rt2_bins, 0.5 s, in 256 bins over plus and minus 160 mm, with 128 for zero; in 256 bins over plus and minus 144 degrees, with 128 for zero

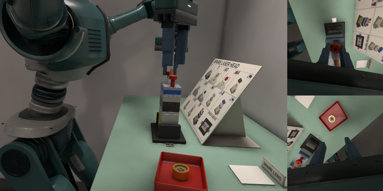R 344 -254 280, 2 1 -100, -56 -83 -1, 50. L 375 42 219, 1 -1 -100, 95 -31 1, 25. Base. Camera 276 -717 304, 1 97 -22, 100 0 5

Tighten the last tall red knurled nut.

0 128 128 128 128 128 128 139 128 128 128 128 128 108 221 128 128 128
